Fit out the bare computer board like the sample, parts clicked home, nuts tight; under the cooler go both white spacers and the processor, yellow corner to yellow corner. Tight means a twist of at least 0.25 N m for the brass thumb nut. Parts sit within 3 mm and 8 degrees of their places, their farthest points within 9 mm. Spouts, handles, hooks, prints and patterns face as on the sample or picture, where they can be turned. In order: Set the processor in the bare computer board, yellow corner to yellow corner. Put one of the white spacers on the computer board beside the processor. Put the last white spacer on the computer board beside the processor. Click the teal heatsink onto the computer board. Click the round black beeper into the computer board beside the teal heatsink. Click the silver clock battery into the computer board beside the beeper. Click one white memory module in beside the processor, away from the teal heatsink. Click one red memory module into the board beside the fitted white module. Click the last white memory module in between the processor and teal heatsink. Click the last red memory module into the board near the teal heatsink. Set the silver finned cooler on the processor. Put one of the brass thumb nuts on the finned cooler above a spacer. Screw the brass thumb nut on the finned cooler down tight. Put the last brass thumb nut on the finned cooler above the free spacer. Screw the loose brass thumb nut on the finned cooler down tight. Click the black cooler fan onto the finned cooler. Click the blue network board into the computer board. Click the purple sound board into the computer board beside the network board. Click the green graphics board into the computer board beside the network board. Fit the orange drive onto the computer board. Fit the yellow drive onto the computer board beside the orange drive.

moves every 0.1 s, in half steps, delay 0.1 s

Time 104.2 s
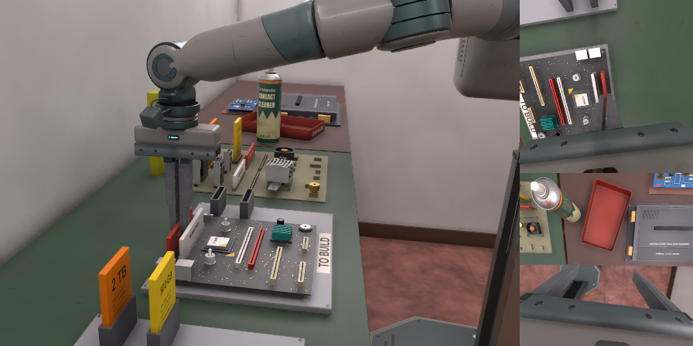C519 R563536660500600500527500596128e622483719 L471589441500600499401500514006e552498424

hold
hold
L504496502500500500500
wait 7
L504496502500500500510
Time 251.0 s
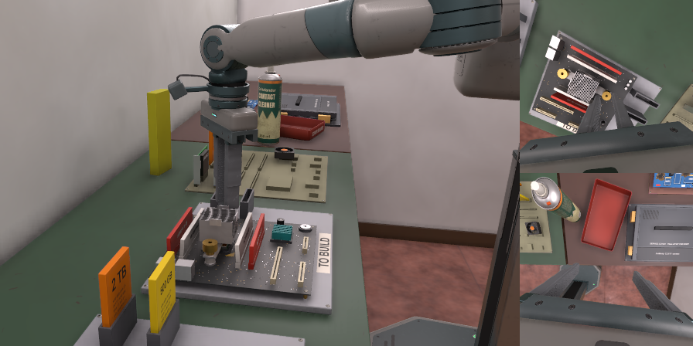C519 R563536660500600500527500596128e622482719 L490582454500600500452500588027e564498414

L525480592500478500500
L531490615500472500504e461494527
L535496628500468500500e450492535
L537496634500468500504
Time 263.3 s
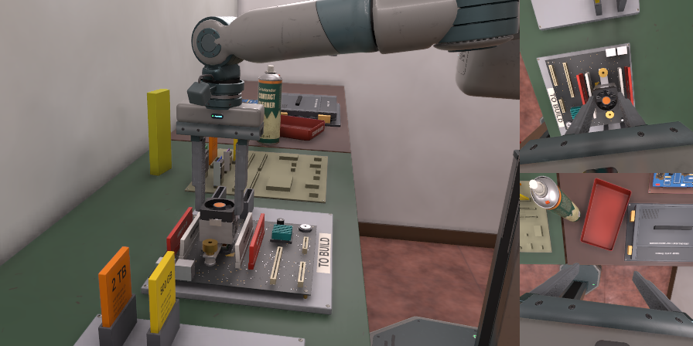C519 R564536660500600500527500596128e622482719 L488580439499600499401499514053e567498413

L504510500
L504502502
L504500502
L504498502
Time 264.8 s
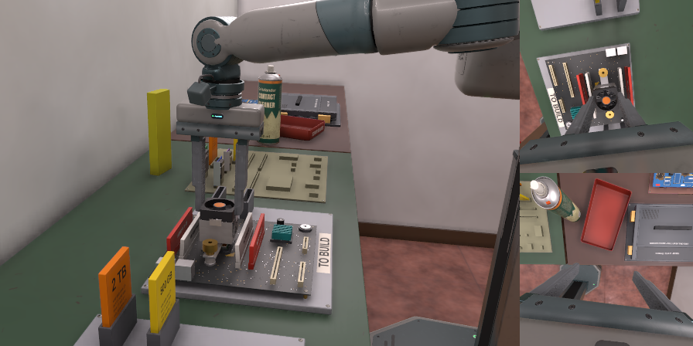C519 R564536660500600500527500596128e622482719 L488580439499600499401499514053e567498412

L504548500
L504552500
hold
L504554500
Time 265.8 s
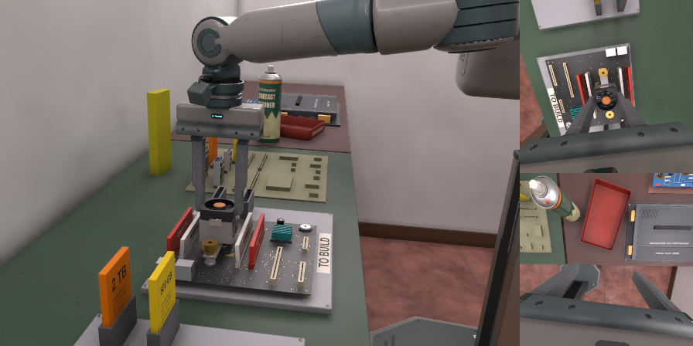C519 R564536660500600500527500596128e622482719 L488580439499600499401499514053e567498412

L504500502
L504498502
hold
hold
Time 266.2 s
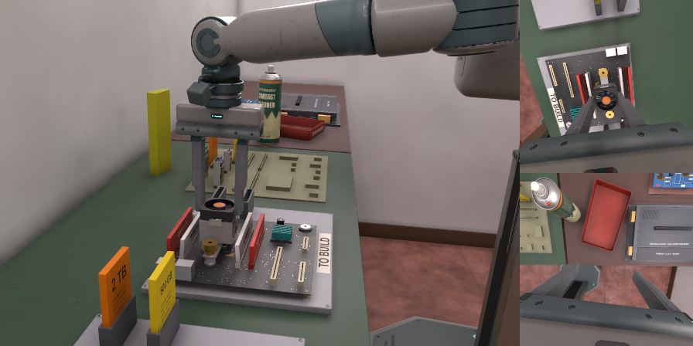C519 R563536660500600500527500596128e622482719 L488580439499600499401500514053e568498412

L504498502500500500510
L504498502500500500507
hold
L502500501
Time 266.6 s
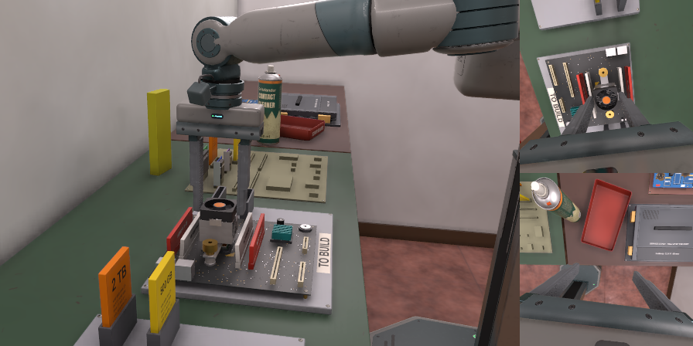C519 R563536660500600500527500596128e622482719 L488580439499600499401500514060e568498412

hold
L502498501
L502496501
L502488501
L502480501
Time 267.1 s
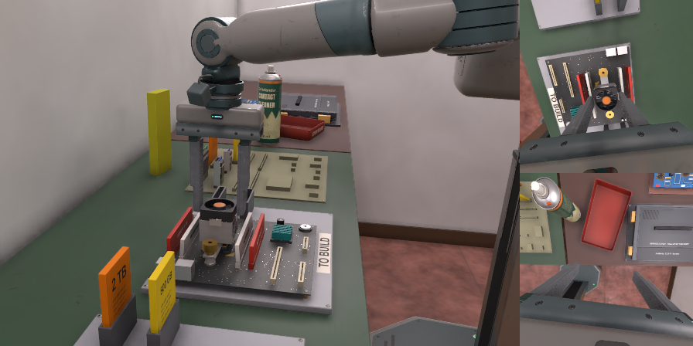C519 R563536660500600500527500596128e622482719 L488580439500600499401500514060e568498412

L502474501
L504474502
L504482502
hold
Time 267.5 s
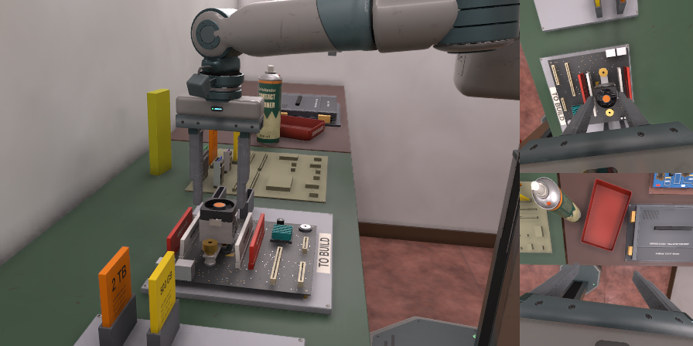C519 R563536660500600500527500596128e622482719 L488576439499600499401500514060e568497412

hold
L502498501501500498481
hold
hold
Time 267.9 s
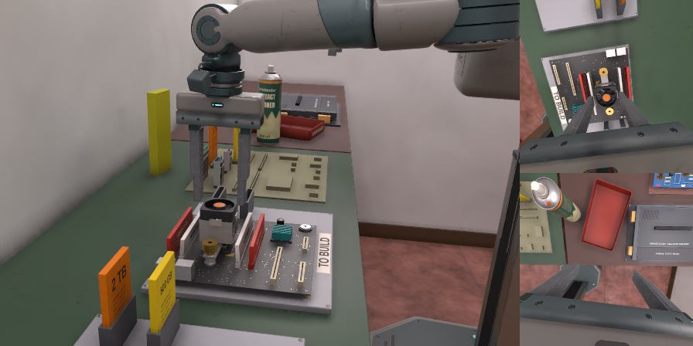C519 R563536660500600500527500596128e622482719 L488576439500600500401500514041e568497412

hold
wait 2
L502502501
L502506501
L502512501
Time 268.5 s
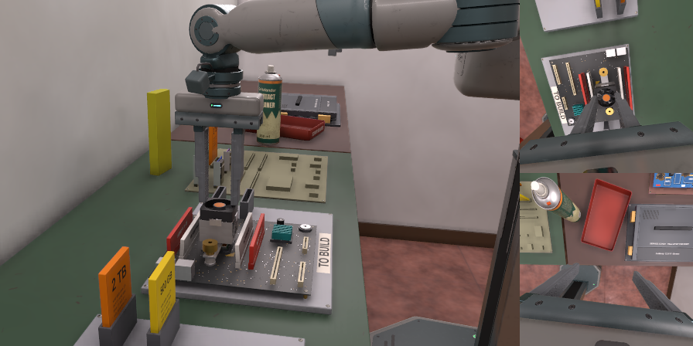C519 R563536660500600500527500596128e622482719 L488576439500600500401500514041e568497412

L504516500
L504518500
L504524500
L504530500e492500503
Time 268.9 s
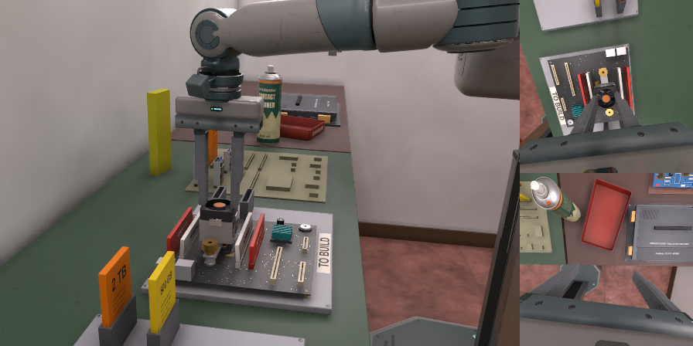C519 R564536660500600500527500596128e622482719 L488577439500600500401500514041e568498412

L504534500
L504538500
L504542500
L504544500
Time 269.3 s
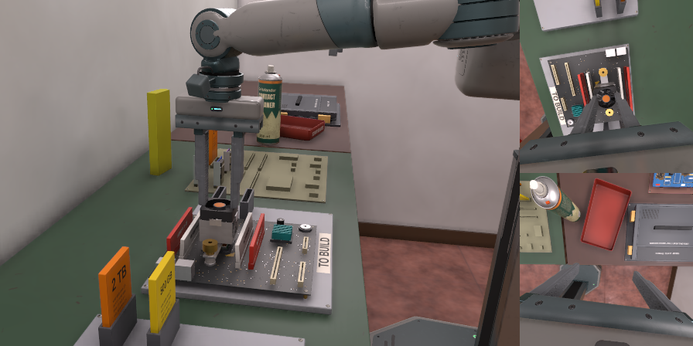C519 R564536660500600500527500596128e622482719 L488577439500600500401500514041e567497412

hold
L504546500
L504544500
L504534500
L504522500
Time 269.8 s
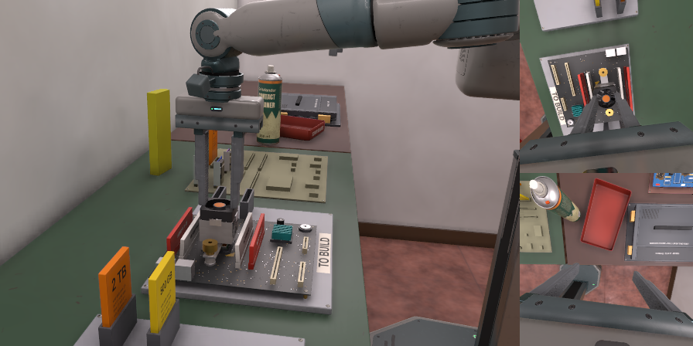C519 R564536660500600500527500596128e622483719 L488577439500600500401500514041e567497413

L504504500
L504490500
L504486500
L504486502
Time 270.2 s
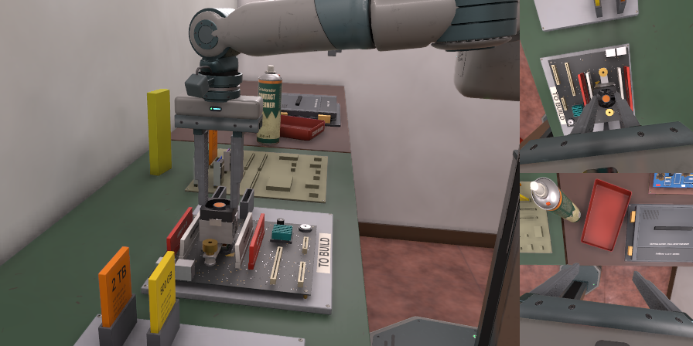C519 R563536660500600500527500596128e622483719 L488577439500600500401500514041e567497412

hold
hold
hold
hold
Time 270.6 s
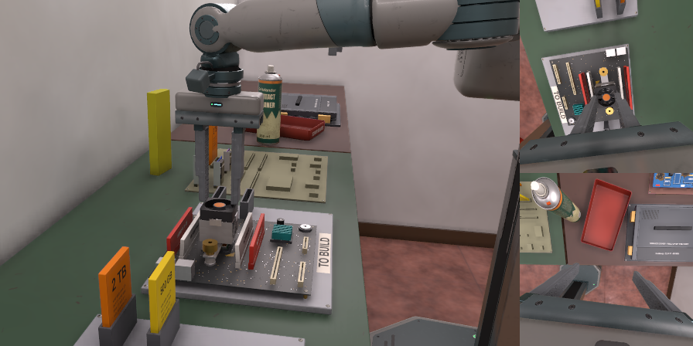C519 R563536660500600500527500596128e622482719 L488575439500600500401500514041e568497412

hold
hold
L503498499
hold
L503500499
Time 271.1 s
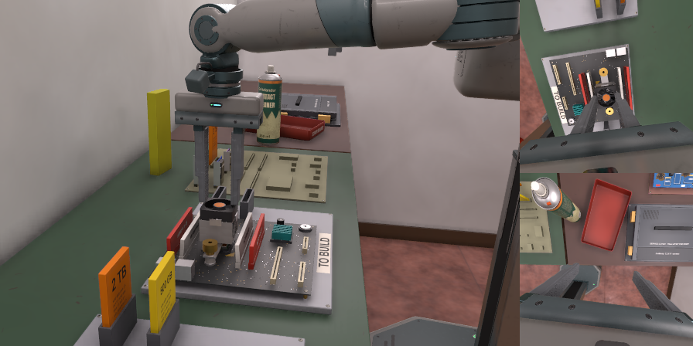C519 R563536660500600500527500596128e622482719 L488576439500600500401500514041e568497412

hold
hold
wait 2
L502502501
L502506501
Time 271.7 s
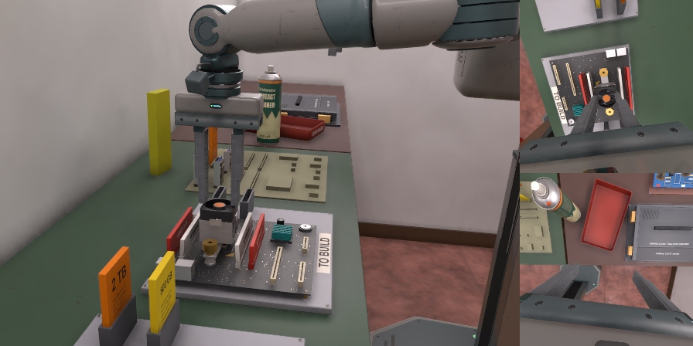C519 R563536660500600500527500596128e622482719 L488576439500600500401500514041e568497412

L502514501
L504518502
L504520502
L504530502
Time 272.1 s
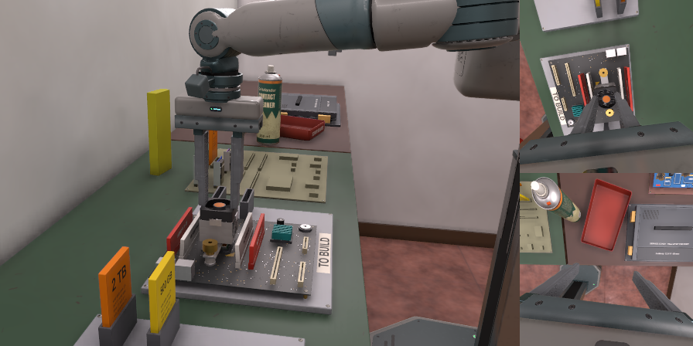C519 R563536660500600500527500596128e622482719 L488577439500600500401500514040e568497412

L504536502
L504542502
L504546502
L504550500
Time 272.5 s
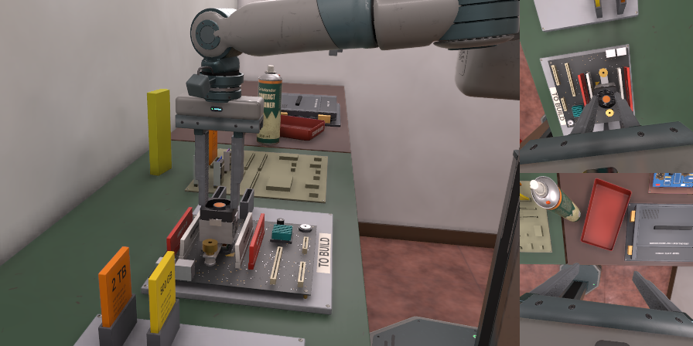C519 R564536660500600500527500596128e622482719 L488577439500600500401500514040e567497412

L504552500
L504554500
hold
L504552500
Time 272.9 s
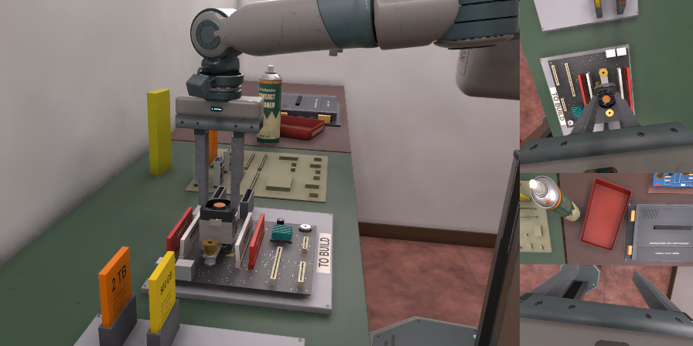C519 R564536660500600500527500596128e622482719 L488577439500600499401500514040e567497413

L504542502
L504526502
L504508502
L504492502
L504488502
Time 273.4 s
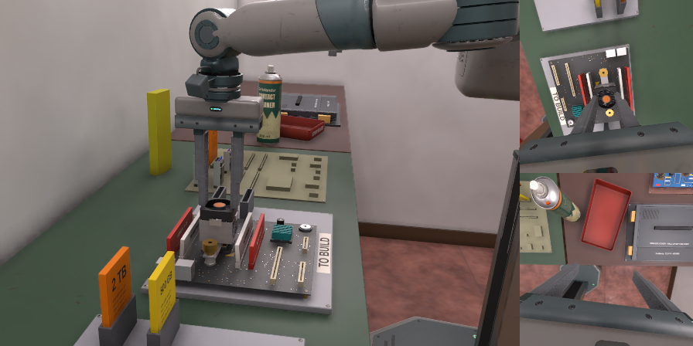C519 R563536660500600500527500596128e622483719 L488577439500600500401500514040e567498412

hold
hold
hold
hold
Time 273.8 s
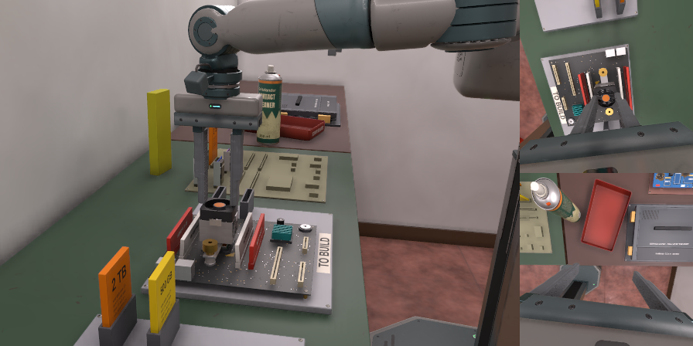C519 R563536660500600500527500596128e622482719 L488576439500600500401500514041e568497412

hold
L501490507
L501482516
L500480538
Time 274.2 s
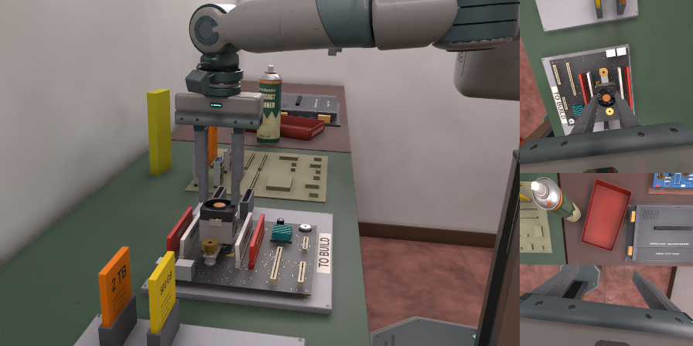C519 R563536660500600500527500596128e622482719 L488575440500600500401500514041e568497412

L497486563499500502497
L494494594e458494525
L494498616e449494534
L494498630e439494545
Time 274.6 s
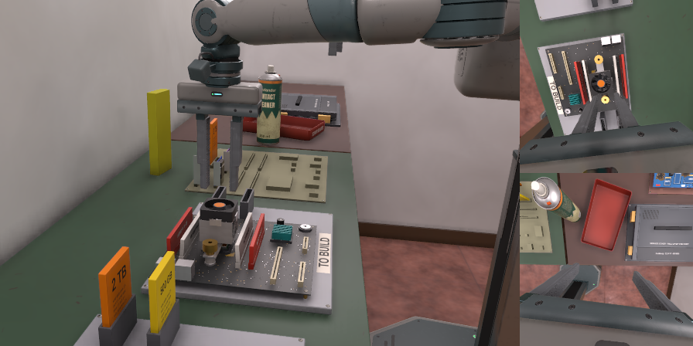C519 R563536660500600500527500596128e622482719 L487573453500600499401500514038e562496415

L493500636500500500496e435498552
L492500638e431498559
L492502638e429498564
L492504638e429498569
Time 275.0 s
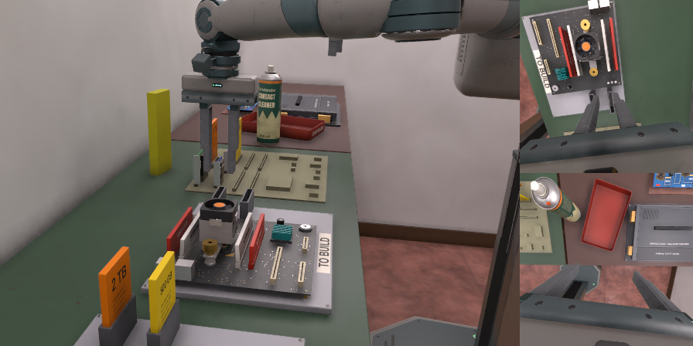C519 R563536660500600500527500596128e622482719 L485574477500600499401500514034e551495424

L494506639502500501496
L494508639
L494510639
L493512636
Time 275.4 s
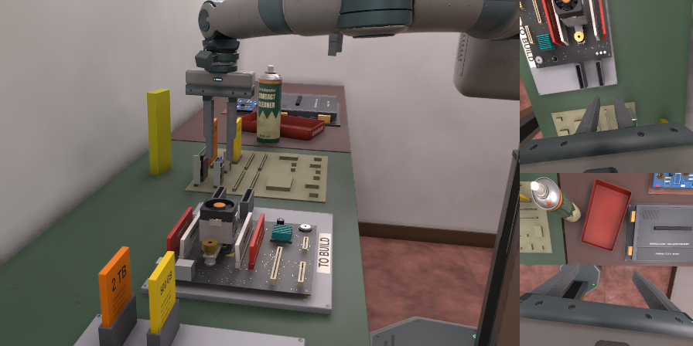C519 R563536660500600500527500596128e622482719 L483575501500600499401500514030e539496437

L493510631500500500497
L494510616e446506587
L495510597e455504578
L497514566e469504556
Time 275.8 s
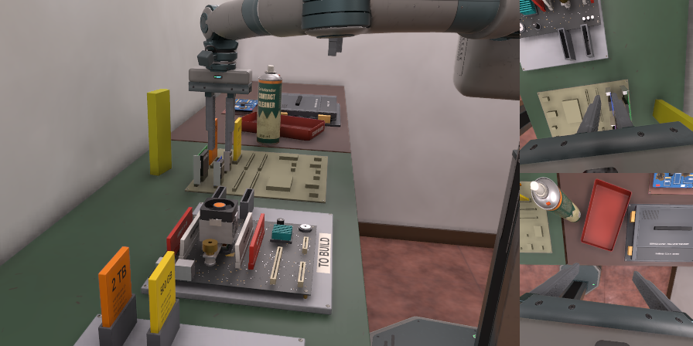C519 R563536660500600500527500596128e622482719 L482577520500600499401500514027e531497449

L500516540
L502512519
hold
hold
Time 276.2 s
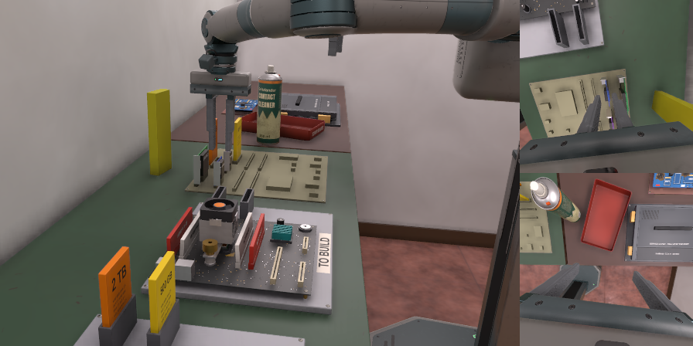C519 R563536660500600500527500596128e622483719 L481580527500600499401500514027e527498457

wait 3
L501498498
L500498496
hold
hold
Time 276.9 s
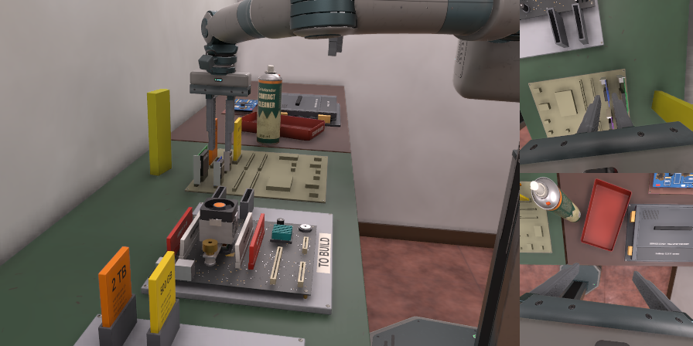C519 R563536660500600500527500596128e622483719 L481580527500600499401500514027e527498456

hold
hold
L503508499
L503518499
L503534499503500499500
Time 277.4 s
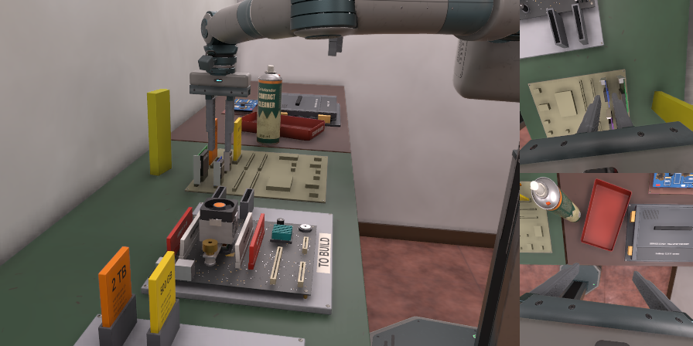C519 R563536660500600500527500596128e622483719 L481581526500600499401500514027e527498456

L502544501
L503546499
L503540499
L503532499
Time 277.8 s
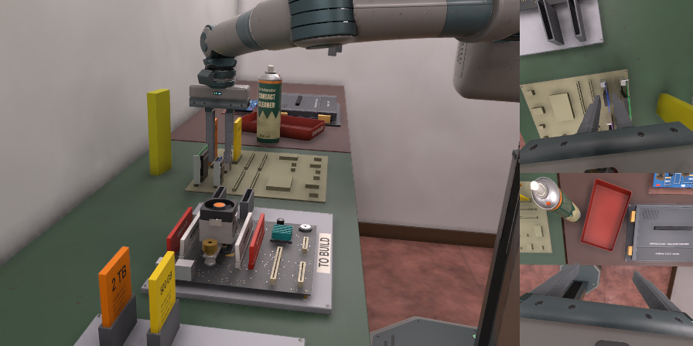C519 R563536660500600500527500596128e622483719 L481588526500600500401500514027e527501457

L502524501
L503516499
hold
hold
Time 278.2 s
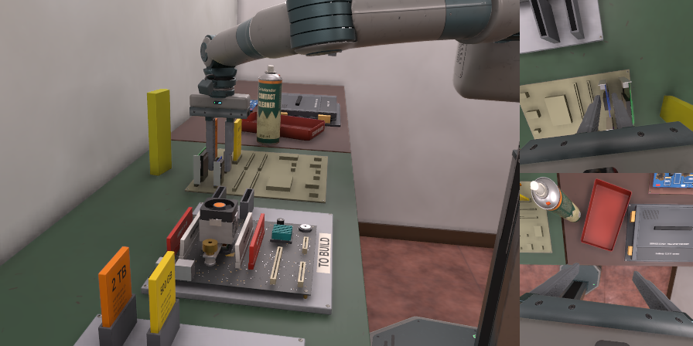C519 R563536660500600500527500596128e622483719 L481592527500600500401500514027e527504457

L501498498500500500473
hold
hold
L502498501
hold
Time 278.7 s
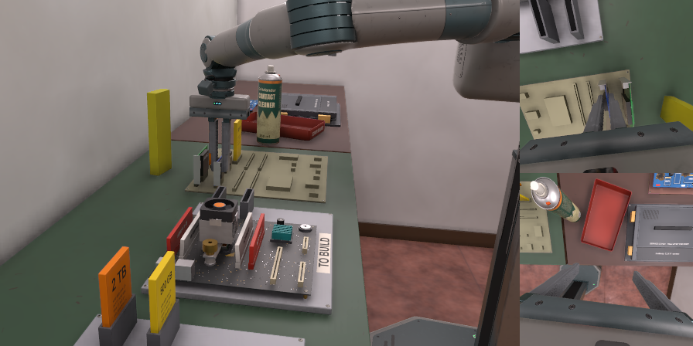C519 R563536660500600500527500596128e622483719 L481592527500600500401500514012e527504457

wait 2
L503486499
L503470499
L503444495
L507426486
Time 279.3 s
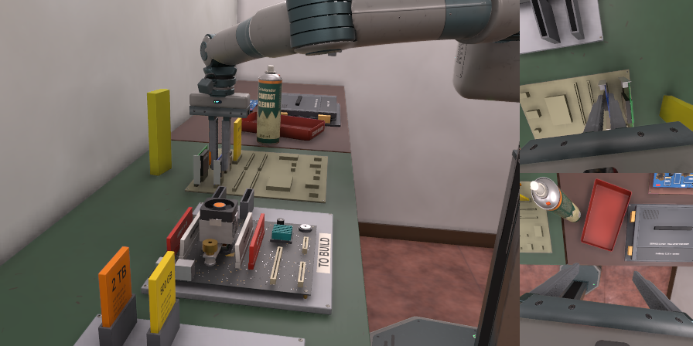C519 R563536660500600500527500596128e622483719 L481590527500600500401500514012e527502457

L516418465
L523424442
Re496500498 L533446414e542472427
L541468390e557480412
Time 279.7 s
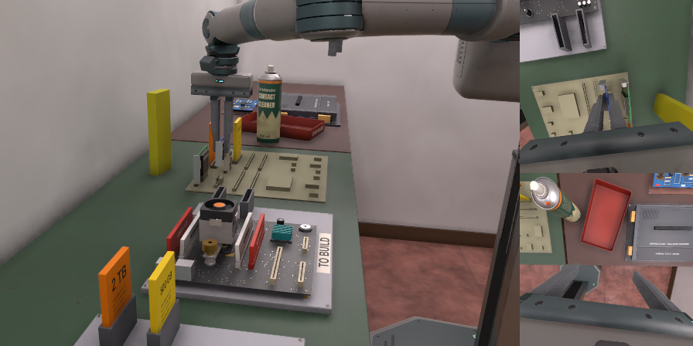C519 R563536660500600500527500596128e622483719 L484577520500600500401500514012e532497448

L547486378
L550496373
L550498373
L550498373
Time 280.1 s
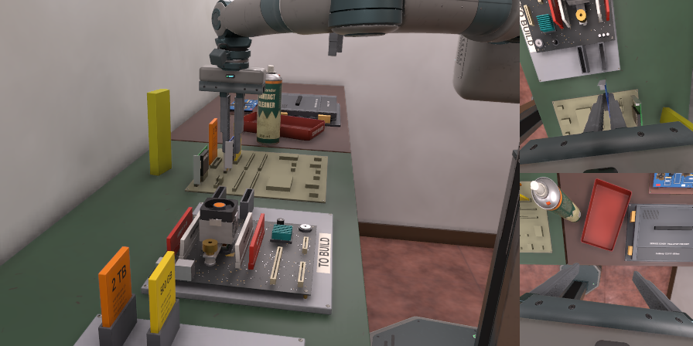C519 R563536660500600500527500596128e623483719 L490574502500600501401500514012e542495435

L550498373
L550498373
L550498373
L548498372e596502437
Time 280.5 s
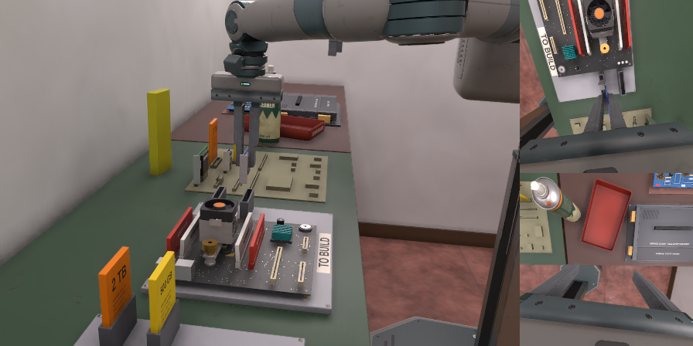C519 R563536660500600500527500596128e622483719 L499574477500600501401500514012e562497416

L550498373e596500441
L549498374
L549498374
L549498374
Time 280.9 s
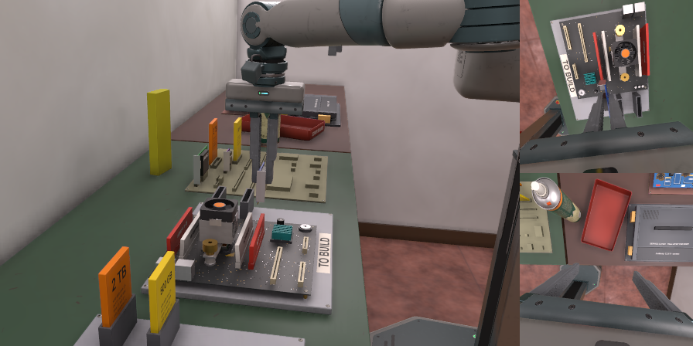C519 R563536660500600500527500596128e622482719 L507574455500600501401500514012e579497406

L549498374
L549498374
L547500378
L545506386e574510484
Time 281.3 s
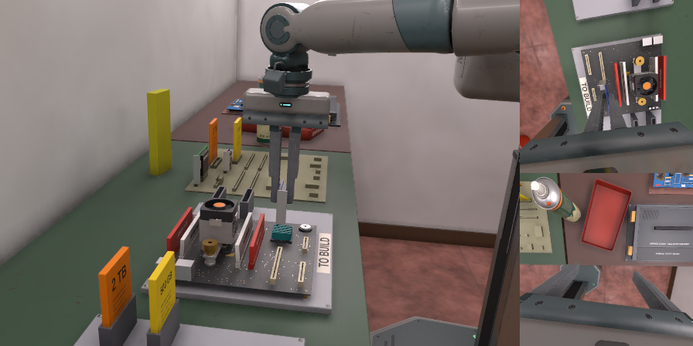C519 R563536660500600500527500596128e622482719 L514574436500600501401500514012e592498401

L538524409
L527540435
L517546464
L509540482
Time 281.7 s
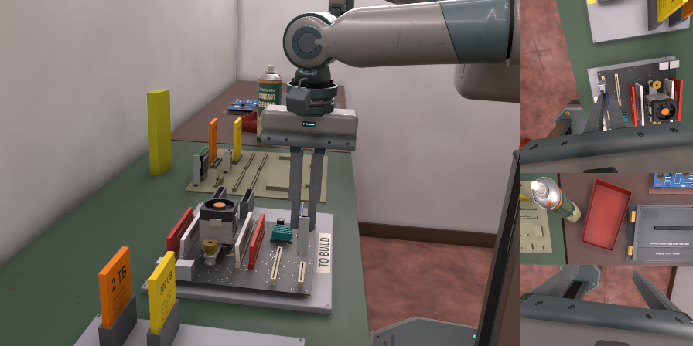C519 R563536660500600500527500596128e622483719 L521579418500600501401500514012e603500398

L505524496
hold
hold
hold
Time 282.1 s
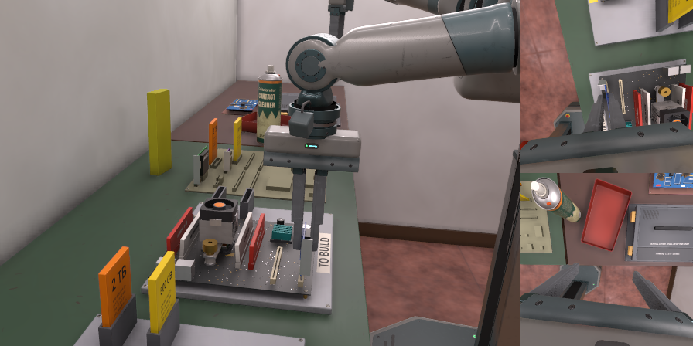C519 R563536660500600500527500596128e622483719 L521584417500600500401500514012e603500398

hold
hold
hold
L503496504
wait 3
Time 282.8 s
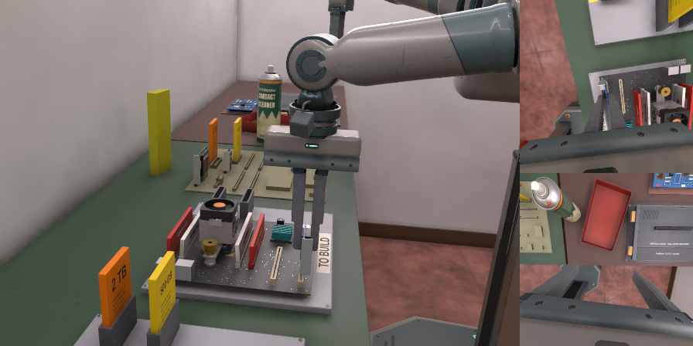C519 R563536660500600500527500596128e622483719 L522584417500600500401500514012e603500398

L502498501
L502502501
L502506501
L502508501
L502508501
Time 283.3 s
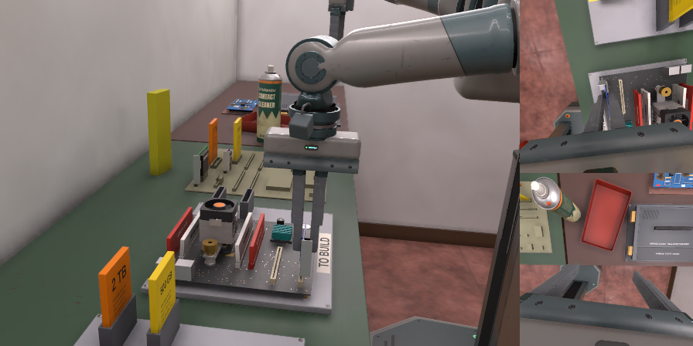C519 R563536660500600500527500596128e622483719 L521585417500600500401500514012e603500398

L502510501
L504516500
L504520500499502502500
L504524502
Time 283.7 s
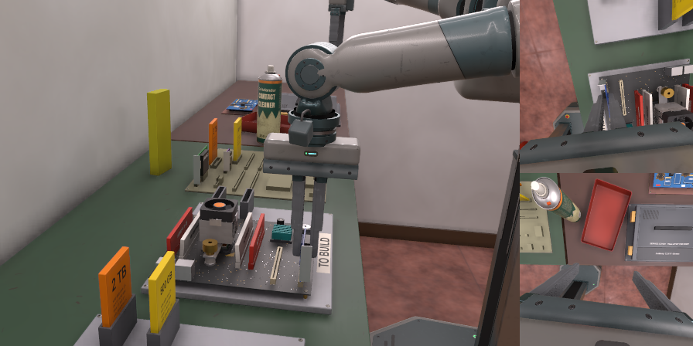C519 R563536660500600500527500596128e622483719 L522587417500600500401500514012e602499398

L502524501
L502530501
L502534501
L502536501
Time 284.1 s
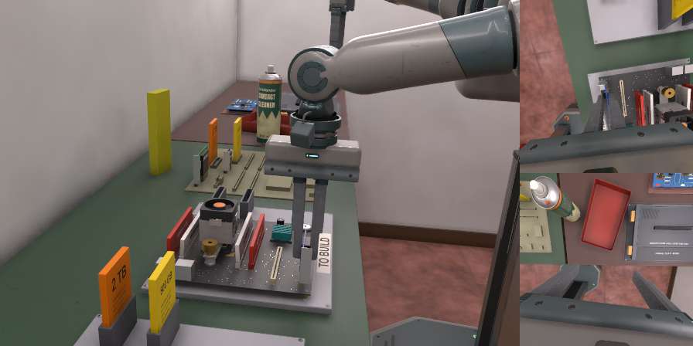C519 R564536660500600500527500596128e622483719 L522587417499600499401499515012e602499398

L502538501
L504540502501500498500
L504542502
hold
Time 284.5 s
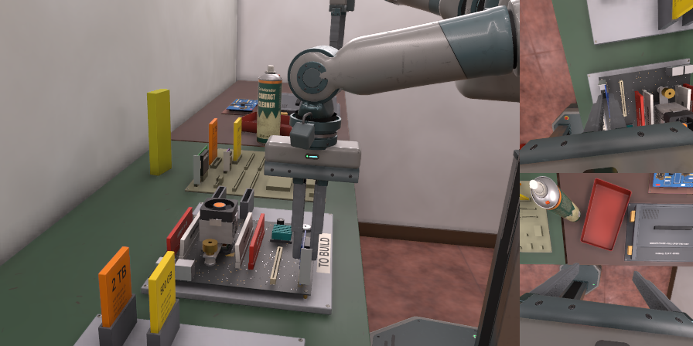C519 R564536660500600500527500596128e622483719 L522588417499600499401499514012e601499398

hold
L504530502
L504520502
L504508502
L504498502
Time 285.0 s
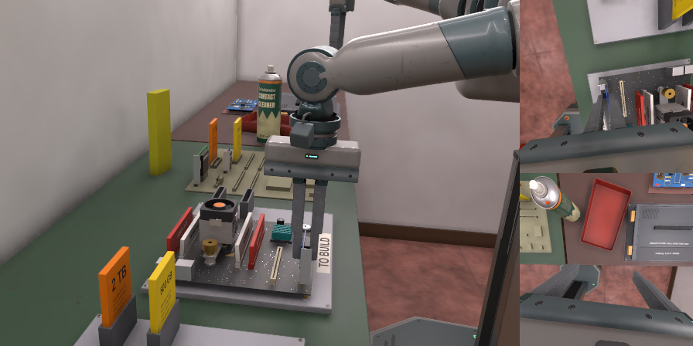C519 R564536660500600500527500596128e622483719 L522588417500600499401500514012e601499398

L504494502
hold
hold
hold
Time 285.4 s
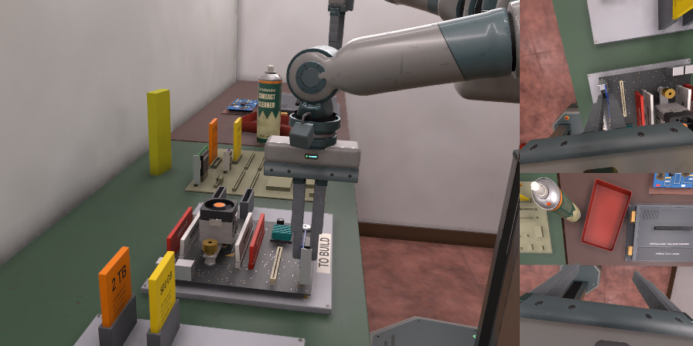C519 R563536660500600500527500596128e622483719 L522588417500600499401500514012e602499398

hold
L504496502500500500500
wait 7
L504496502500500500510
L504496502500500500507
hold
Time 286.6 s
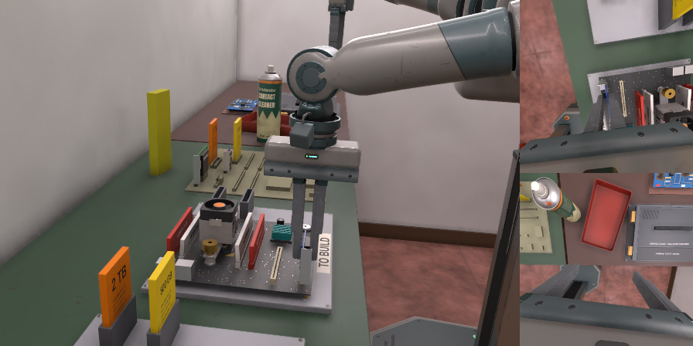C519 R563536660500600500527500596128e622483719 L522588417500600499401500514014e602499398

L501496503
L499498502501500498500
hold
L502498501
